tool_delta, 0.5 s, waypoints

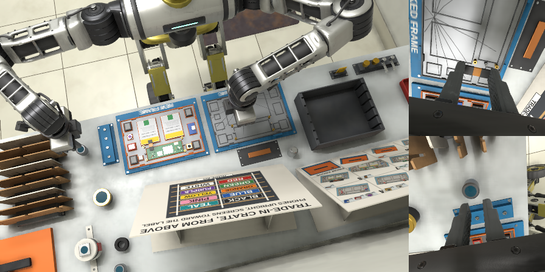R -386 903 263, 0 100 0, -24 0 97, 18. L 79 907 335, 1 100 0, 24 0 -97, 33. Base. Camera 989, -2 96 29, 100 2 0

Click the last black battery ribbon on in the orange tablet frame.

R500500500500500500500 L342502529500499500496 B500500500
